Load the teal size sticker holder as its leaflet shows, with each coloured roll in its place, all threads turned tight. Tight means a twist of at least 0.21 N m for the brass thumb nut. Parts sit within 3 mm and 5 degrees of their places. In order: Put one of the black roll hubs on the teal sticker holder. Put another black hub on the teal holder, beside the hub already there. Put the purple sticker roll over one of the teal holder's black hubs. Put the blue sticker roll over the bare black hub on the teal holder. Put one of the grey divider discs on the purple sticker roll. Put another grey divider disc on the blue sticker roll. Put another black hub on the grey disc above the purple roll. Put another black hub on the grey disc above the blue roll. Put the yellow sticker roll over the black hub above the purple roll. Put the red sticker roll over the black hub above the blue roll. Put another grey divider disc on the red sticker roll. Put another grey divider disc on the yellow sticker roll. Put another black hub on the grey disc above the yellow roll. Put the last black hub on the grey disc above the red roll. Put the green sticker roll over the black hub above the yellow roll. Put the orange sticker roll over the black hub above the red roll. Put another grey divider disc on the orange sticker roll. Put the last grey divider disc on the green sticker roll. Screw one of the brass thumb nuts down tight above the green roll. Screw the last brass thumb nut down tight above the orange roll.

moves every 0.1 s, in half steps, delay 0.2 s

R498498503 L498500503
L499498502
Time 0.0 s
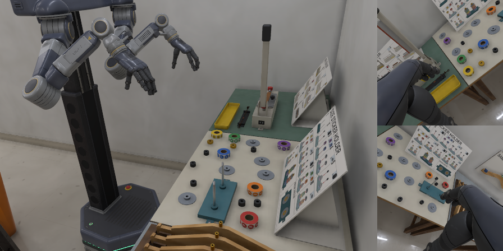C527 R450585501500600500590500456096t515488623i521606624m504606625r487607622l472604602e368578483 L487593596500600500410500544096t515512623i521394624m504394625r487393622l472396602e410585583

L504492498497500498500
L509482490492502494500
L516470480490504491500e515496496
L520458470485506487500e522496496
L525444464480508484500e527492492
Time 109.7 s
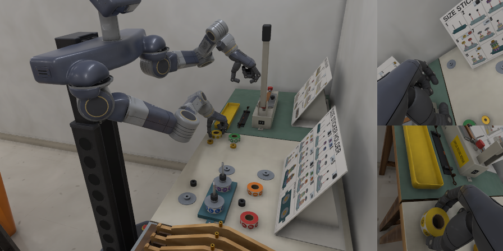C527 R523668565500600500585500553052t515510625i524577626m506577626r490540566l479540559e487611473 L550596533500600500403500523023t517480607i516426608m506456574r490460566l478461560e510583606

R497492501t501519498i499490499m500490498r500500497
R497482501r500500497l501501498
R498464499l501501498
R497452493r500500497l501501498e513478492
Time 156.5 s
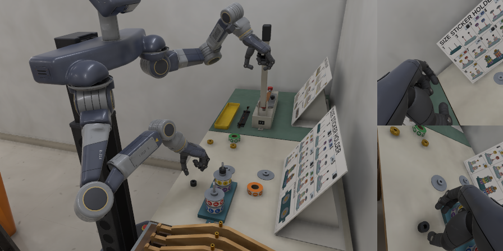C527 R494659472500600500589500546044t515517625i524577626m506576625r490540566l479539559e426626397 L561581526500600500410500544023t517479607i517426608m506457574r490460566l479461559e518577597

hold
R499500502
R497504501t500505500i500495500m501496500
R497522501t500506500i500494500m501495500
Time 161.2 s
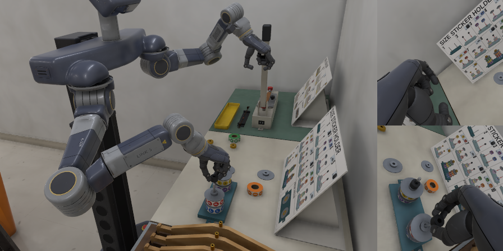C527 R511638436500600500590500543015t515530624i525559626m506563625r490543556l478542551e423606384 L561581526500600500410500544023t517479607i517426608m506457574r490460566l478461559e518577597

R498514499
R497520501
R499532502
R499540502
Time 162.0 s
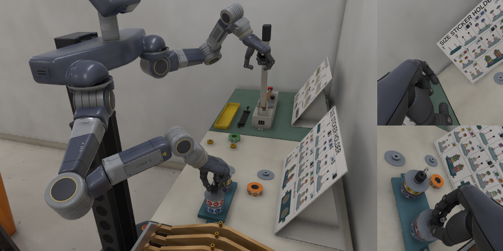C527 R511648436500600500590500543016t515530624i525559626m506562625r490543556l478542551e421611386 L561581526500600500410500544023t517479607i517426608m506457574r490460566l478461559e518577597

hold
R499498502t501509498i498495499m500496499
Rt500499500i500500501m500499500
Rt500499500i500501500m500502500
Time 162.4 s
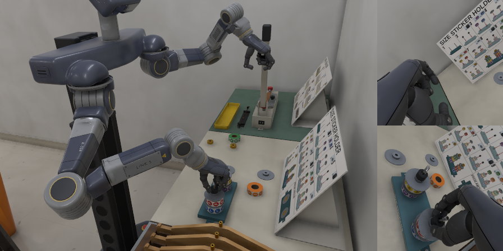C527 R511649436500600500590500543016t515530624i525559626m506562625r490543556l478542551e420611387 L561581526500600500410500544023t517479607i517426608m506457574r490460566l479461559e518577597

R497496501t500498500i500502500m500503500
Rt500497500i500504499m500504500
R498492499t500493500i501512499m500508500r500499502l500499501
R500480500t500485500i500518499m500515500r500496504l501498505
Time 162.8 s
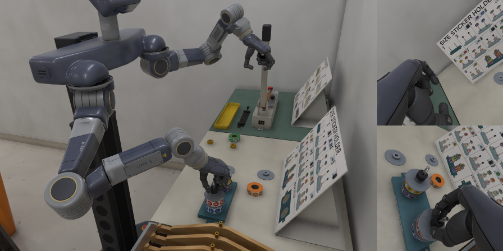C527 R511649436500600500590500543021t515527624i524562626m506565625r490543556l478542551e420611386 L561581526500600500410500544023t517479607i517426608m506457574r490460566l478461559e518577597

R499464502t500479500i499523500m500522500r500499505l500499504
R497448501t500480500i499521500m500521500r500497505l501498504
R498438506i499514500m500513500r500500506l500499504
R511452534l501499504
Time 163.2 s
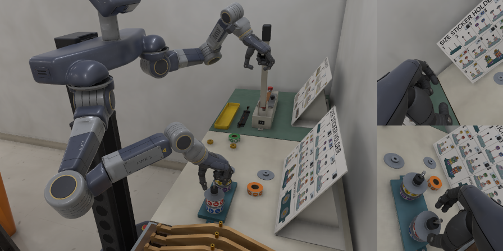C527 R511641436500600500590500543064t515507625i524586626m506587625r490541561l478540555e422608385 L561581526500600500410500544023t517479607i517426608m506457574r490460566l478461559e518577597

R522472563l500501503e574478494
R531484583r500500502l501500502e594480503
R533488594l500500501e604488517
R532490599e606488526
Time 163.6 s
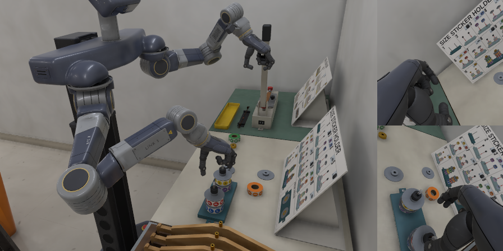C527 R515634448500600500590500543076t514501625i524592625m506592625r490541565l479539559e437603384 L561581526500600500410500544023t517479607i517426608m506457574r490460566l478461559e518577597

R531496598
R529504599
R529510599
R528518598500500500500e587500561
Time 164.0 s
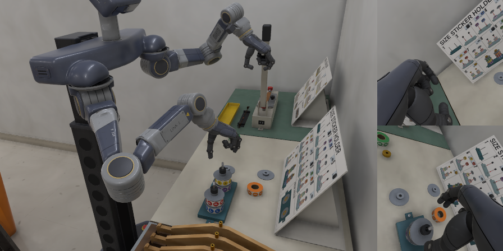C527 R522633469500600500591500543076t514501625i524592625m506592625r490540566l478539560e459601392 L561581526500600500410500544023t517479607i517426608m506457574r490460566l479461559e518577597

R527526596e577500564
R526530594e567506569
R524534593e559512574
R522536592e551514575
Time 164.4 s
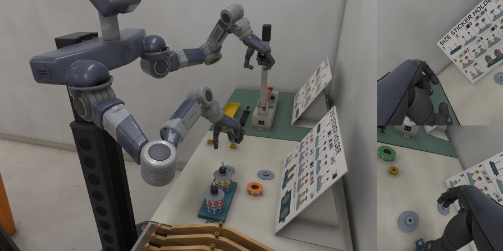C527 R528639491499600500591501542076t515501625i524592625m506592625r490540566l478539560e477602407 L561581526500600500410500544023t517479607i517426608m506457574r490460566l478461559e518577597

R522538592e546512579
R522538592e541510583
R522538592e534510586
R523536591501502498500e528506587
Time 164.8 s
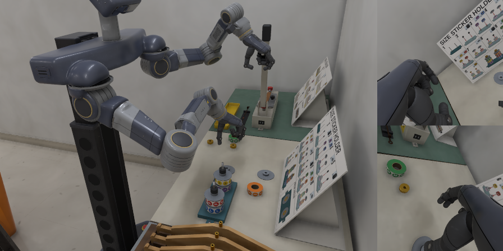C527 R533647512499600500590501543076t515501625i524592625m506592625r490540566l478539560e487604425 L561581526500600500410500544023t517479607i517426608m506457574r490460566l479461559e518577597

R525532592e523504591
R525530592e518502594
R524530593e512498597
R524528589e506496595
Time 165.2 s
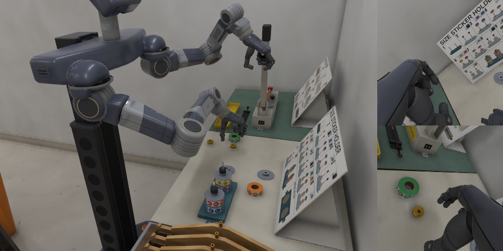C527 R539655533499600499591501542076t515501625i524592625m506592625r490540566l478539560e492604446 L561581526500600500410500544023t517479607i517426608m506457574r490460566l479461559e518577597

R523524581e499496591
R517518564e496494577
R512512547
R509504523501502498500
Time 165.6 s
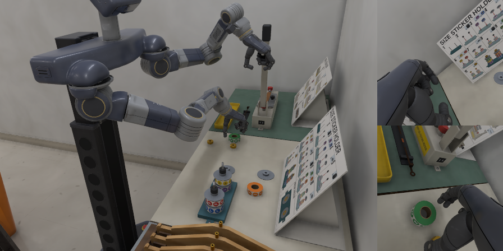C527 R543661551499600499591501542076t515501625i524592625m506592625r490540566l478539560e492603465 L561581526500600500410500544023t517479607i517426608m506457574r490460566l478461559e519577597

R501500506
hold
hold
hold
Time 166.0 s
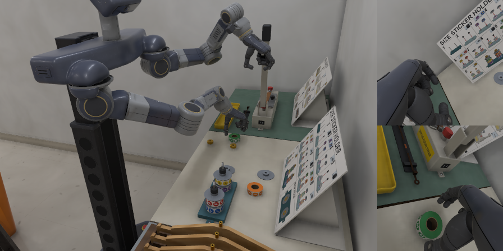C527 R544661554499600500591501541076t515501625i524592625m506592625r490540566l478539560e491603469 L561581526500600500410500544023t517479607i517426608m506457574r490460566l479461559e519577597

hold
R499498497
hold
R499496497
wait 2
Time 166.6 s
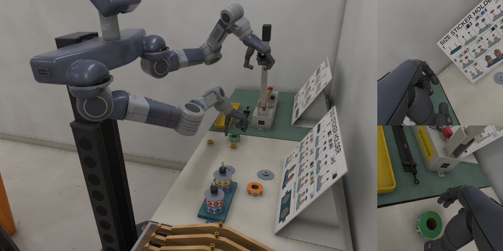C527 R544661554500600500591500541076t515501625i524592625m506592625r490540566l478539560e491603469 L561581526500600500410500544023t517479607i517426608m506457574r490460566l478461559e519577597

hold
R494518498t500504500i500495500m500495500
R492538497
R492536497m500495500
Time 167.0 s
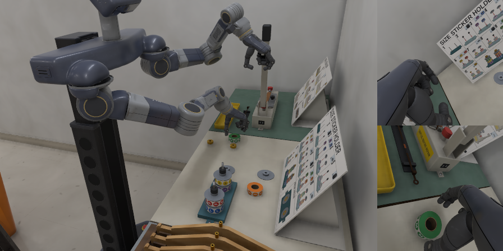C527 R544663554500600500591500541075t515502625i524592625m506591625r490540566l478539560e491603469 L561581526500600500410500544023t517479607i517426608m506457574r490460566l478461559e519577597

R497522498t500504500i500495500m500495500
R498510499t500504500i500495500m500495500
Rt500504500i500495500m500495500
R496498499t500504500i500495500m500495500
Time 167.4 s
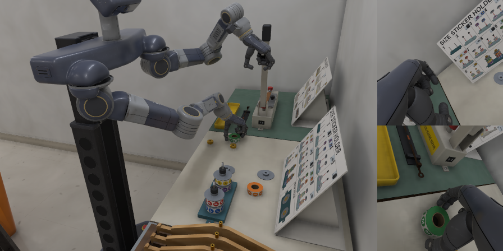C527 R544669554499600500591501541063t515507625i524585625m506584625r490540566l478539560e490606470 L561581526500600500410500544023t517479607i517426608m506457574r490460566l478461559e519577597

Rt500504500i500495500m500495500
Rt500504500i500495500m500495500
Rt500504500i500495500m500495500
Rt500499500i500495500m500499500
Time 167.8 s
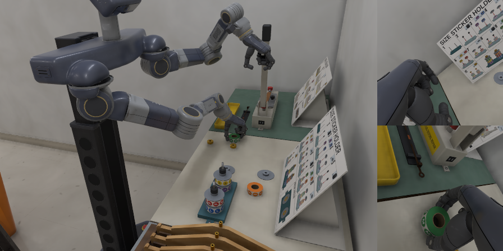C527 R544669554500600500591500541052t515511625i524578626m506578625r490540566l478539560e490606470 L561581526500600500410500544023t517479607i517426608m506457574r490460566l478461559e519577597

Rt500501500i500499500
Rt501508499i500498499m500497499r500500499l501500499
Rt501516498i499495499m500493498r500500497l501500497
R498496499t501519498i499492499m500492498
R498488499501500498500m500491498r500500497
R498478499t501518498i499490499m500490498r500500497l501500497
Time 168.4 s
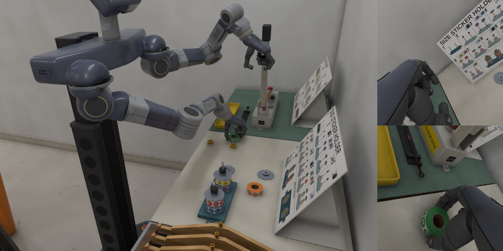C527 R544669554500600500591500541050t515512624i524577625m506577625r490540564l479539558e490606470 L561581526500600500410500544023t517479607i517426608m506457574r490460566l478461559e519577597

R498464499
R496452495r500500497
R491456474r500500497l500500498e512484467
R486466449e512490443
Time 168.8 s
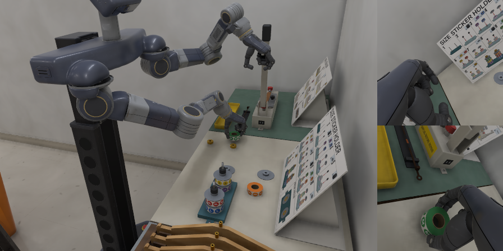C527 R544663554500600500591500541049t515513624i524576625m506577625r490540561l480539555e491604468 L561581526500600500410500544023t517479607i517426608m506457574r490460566l479461559e519577597

R483468426e506500420
R477466412r500501498l500501499e501502409
R473464407e495502407
R473462407e488500410
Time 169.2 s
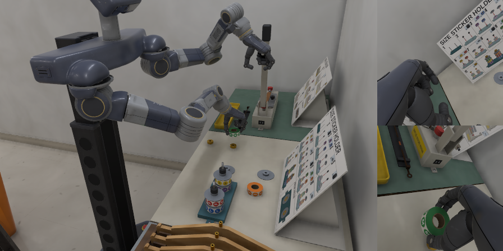C527 R541655542501600501591499541049t515513624i524576625m506577625r491540559l479539553e493603451 L562581526500600500410500544023t517479607i517426608m506457574r490460566l478461559e519577597

R475462408r499501499l500501499e483498411
R475462408e479494413
R473462407e472496416
R473462407497498501500r500501499l500501499e467494417
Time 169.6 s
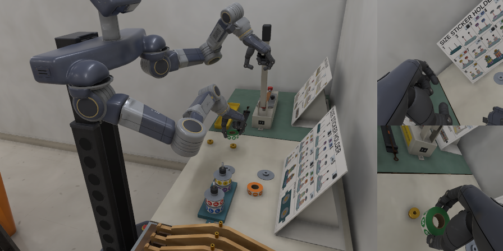C527 R537647521501600501591499541049t515513624i524576625m506577625r490541557l479540552e490603431 L561581526500600500410500544023t517479607i517426608m506457574r490460566l478461559e518577597

R473464407e461492418
R473468404e454492421
R471472403e446496423
R470476405e439498425
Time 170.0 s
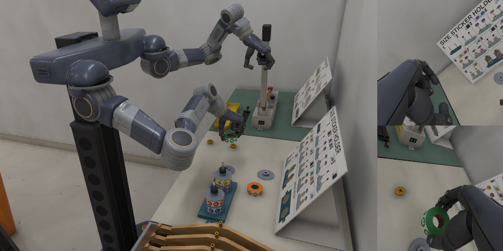C527 R532639501501600500591499542049t515513624i524576625m506577625r490542556l478542551e482602413 L561581526500600500410500544023t517479607i517426608m506457574r490460566l478461559e518577597

R470480405e431498427
R471486403e424500434
R471490408e421502442
R471492418e426502452
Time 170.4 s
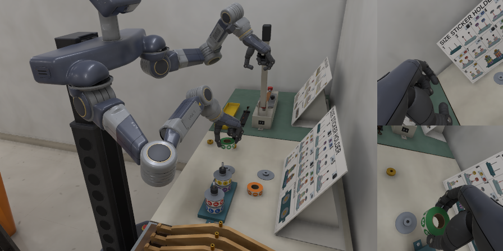C527 R526635480501600500591499542049t515513624i524576625m506577625r490542556l478542551e467602397 L561581526500600500410500544023t517479607i517426608m506457574r490460566l479461559e518577597

R477496434e437502465
R485498451e454504479
R491498474e475500488
R497498491
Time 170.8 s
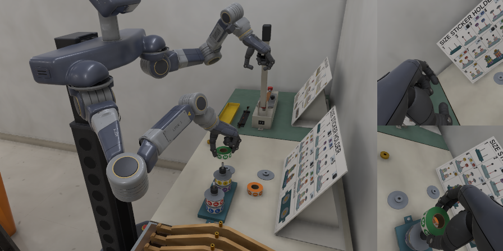C527 R521633463501600500591499542049t515513624i524576625m506577625r490542556l478542551e453602389 L561581526500600500410500544023t517479607i517426608m506457574r490460566l478461559e518577597

hold
hold
hold
hold
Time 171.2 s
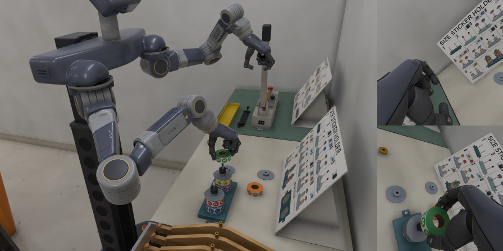C527 R521633461501600500591500542049t515513624i524576625m506577625r490542556l478542551e452602389 L561581526500600500410500544023t517479607i517426608m506457574r490460566l478461559e518577597

R499512502
R499522502502500501500
R499520502
R497514501
R497510501
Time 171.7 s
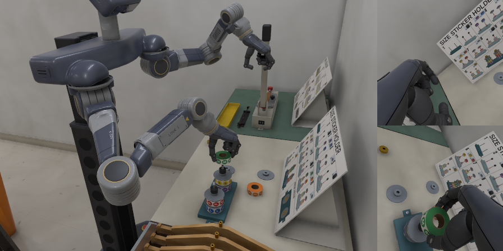C527 R521637461500600500591500542049t515513624i524576625m506577625r490542556l478542551e451604389 L561581526500600500410500544023t517479607i517426608m506457574r490460566l479461559e518577597

R498510499
R498514499
R497518501
R497518501
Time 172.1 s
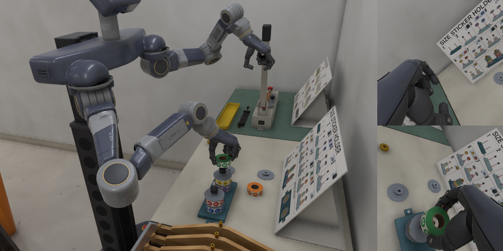C527 R521639461500600500591500542049t515513624i524576625m506577625r490542556l478542551e450606389 L561581526500600500410500544023t517479607i517426608m506457574r490460566l479461559e518577597

R497516501
R497514501
R498514499
R498522499e494508501
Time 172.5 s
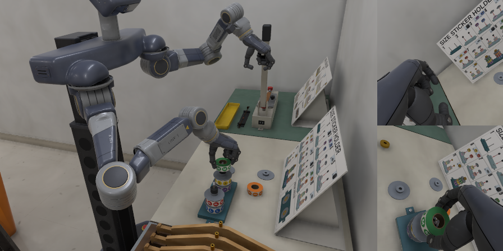C527 R521643461500600500591500542049t515513624i524576625m506577625r490542556l478542551e449608390 L561581526500600500410500544023t517479607i517426608m506457574r490460566l479461559e518577597

R497530501e493512503
R497526501e493512503
R497516501e496508502
R499508502e499504502
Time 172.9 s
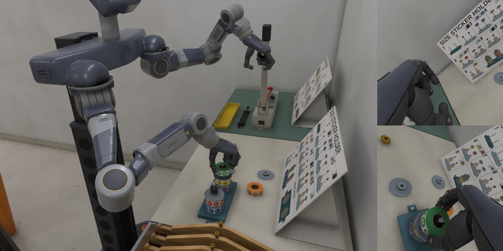C527 R521649461500600500591500542049t515513624i524576625m506577625r490542556l478542551e447611391 L561581526500600500410500544023t517479607i517426608m506457574r490460566l479461559e518577597

hold
hold
R498500499t500518498r500501500
hold
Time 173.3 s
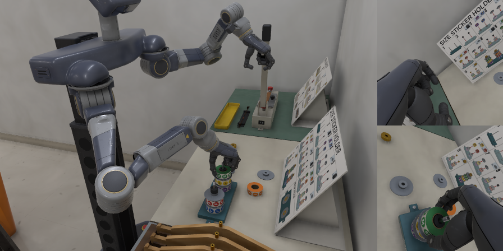C527 R521650462500600500591500542049t515512624i524576625m506577625r490542556l478542551e447611391 L561581526500600500410500544023t517479607i517426608m506457574r490460566l479461559e518577597

Rt500510499i500495499m500495499
R497498501t500501500i500499500m500499500r500499500
Rt500499500i500502500m500501500
R498496499t500498500i500503500m500503500
R498494499t501497500i500504500m500504500
Rt501494500i500508500m500508500r500500502l500499501
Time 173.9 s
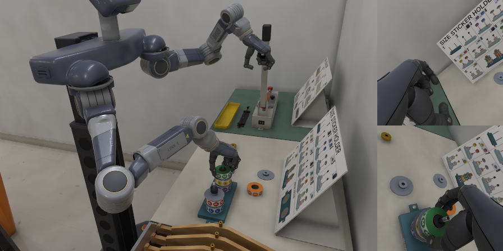C527 R521650461500600500591500542052t514510624i524578626m506578625r490542556l478542551e447611391 L561581526500600500410500544023t517479607i517426608m506457574r490460566l479461559e518577597

R497488501t500490500i500513500m500513500r500500504l500499503
R497472501t500493500r500499504l501498504
R497454501r500499506l500500504
R497436501l500499502
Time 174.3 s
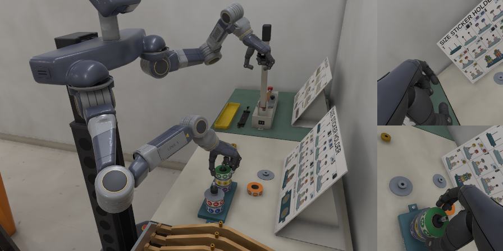C527 R521648461500600500591500542070t515503625i524588626m507589626r490542559l478541553e448610390 L561581526500600500410500544023t517479607i517426608m506457574r490460566l479461559e518577597

R510442492r500499504l500500502
R534474475500496500500r500500502e515474496
R556504460500492500500r500500502l501500502e511484498
R572522454500490500500
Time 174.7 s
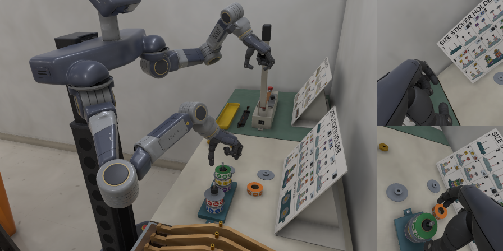C527 R523637460500600500591500542076t515501624i524592625m507593625r490540564l478540556e451604389 L561581526500600500410500544023t517479607i517426608m506457574r490460566l479461559e518577597

R573534463l500500502
R564546480l500500502
R552558501499504497500
R543570519499508497500e530526530
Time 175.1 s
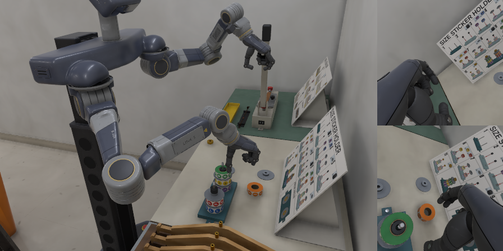C527 R539643452499600500588501547076t515501624i524592625m507593625r490540566l479540558e456605392 L562581526500600500410500544023t517479607i517426608m506457574r490460566l479461559e518577597

R534570528498508499500e529524532
R523560527498506499500l500499500e524522528
R513540521
R503518509501502498500
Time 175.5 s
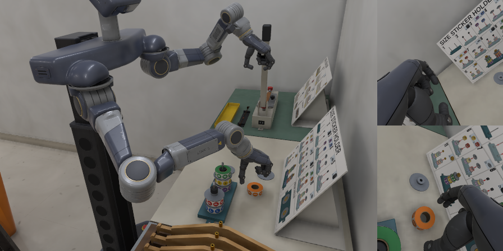C527 R548657456499600500590501543076t515501624i524592625m507593625r490540566l479540559e462610398 L561581526500600500410500544023t517479607i517426608m506457574r490460566l479461559e518577597

R499502502501502498500
hold
hold
R497520501t500505500i500495500m500495500
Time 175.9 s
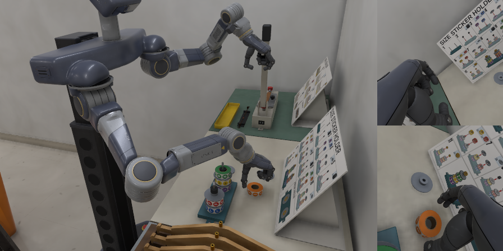C527 R549661458500600500591500542076t515501624i524592625m507593625r490540566l478539559e463611399 L561581526500600500410500544023t517479607i517426608m506457574r490460566l478461559e518577597

R496540502
R496538502t500505500m500495500
R497524501t500505500i500495500m500495500
R498510499t500504500i500495500m500495500
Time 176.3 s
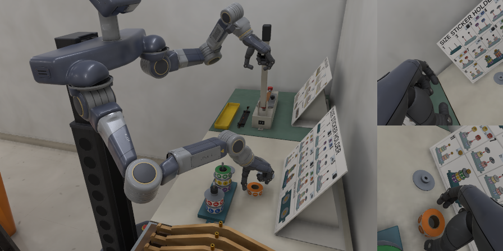C527 R549666458500600500591500542068t515505624i524588625m506588625r490540566l478539559e462614401 L561581526500600500410500544023t517479607i517426608m506457574r490460566l479461559e518577597

Rt500504500i500495500m500495500
Rt500504500i500495500m500495500
Rt500504500i500495500m500495500
Rt500504500i500495500m500495500
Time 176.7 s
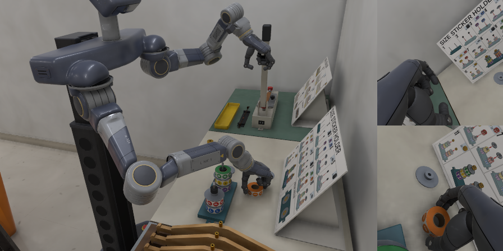C527 R549669458500600500591500542058t515509624i524582625m506583625r490540566l478539559e461615401 L561581526500600500410500544023t517479607i517426608m506457574r490460566l479461559e518577597

Rt500504500i500495500m500495500
Rt499500500i500499500m500499500
Rt500507499i499498499m500497499
Rt501514498i499495499m500495498r500500497l501501498
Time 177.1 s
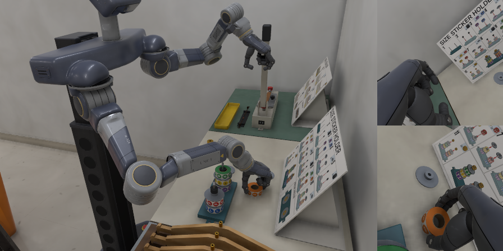C527 R549669458500600500591500542051t515511625i524578626m506578626r490540566l478539559e461615401 L561581526500600500410500544023t517479607i517426608m506457574r490460566l479461559e518577597

Rt502519498i499492499m500492498
Rt501517498l501501497
R497490501t501518498i499490499m500490498r500500497
R498480499l500500498
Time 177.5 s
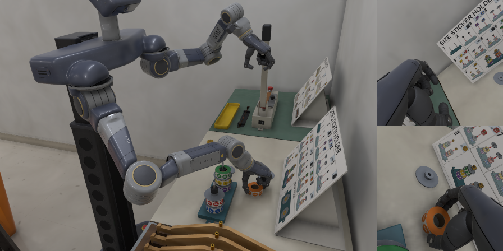C527 R549669458500600500591500542049t515514624i524578625m506578625r490540563l479540557e461615401 L561581526500600500410500544023t517479607i517426608m506457574r490460566l479461559e518577597

R498464499r500500497l500500498
R497452498r500500497l500500498e508474488
R487446484
R475444469r500501497l500501498
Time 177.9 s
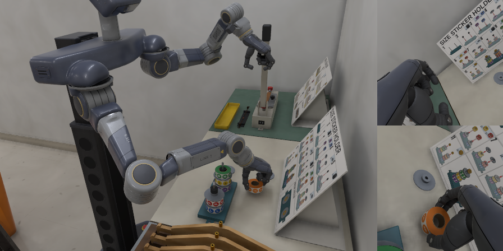C527 R549662458500600500591500541049t515513624i524577625m506577625r491540560l479540554e462612400 L561581526500600500410500544023t517479607i517426608m506457574r490460566l478461559e518577597

R461438457
R453430451
R446428451r499501499l500501498e454470461
R439432454e448468463
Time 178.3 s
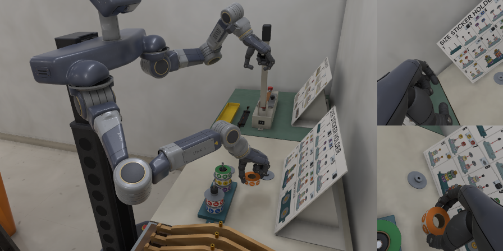C527 R542648449501600500591499541049t515513624i524577625m506577625r491541557l479541553e455607392 L561581526500600500410500544023t517479607i517426608m506457574r490460566l479461559e518577597

R428442461
R417452466r500501499
R414470471
R416484477e422498486
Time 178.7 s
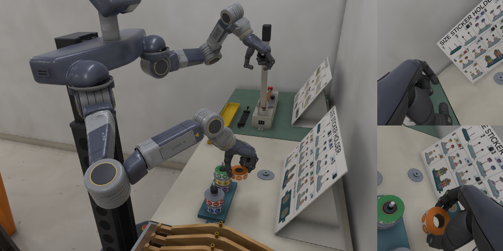C527 R527635440501600500591499541049t515513624i524577625m506577625r490542556l478542551e441603385 L561581526500600500410500544023t517479607i517426608m506457574r490460566l479461559e518577597

R431494485e432502493
R446498490
R470500494
hold
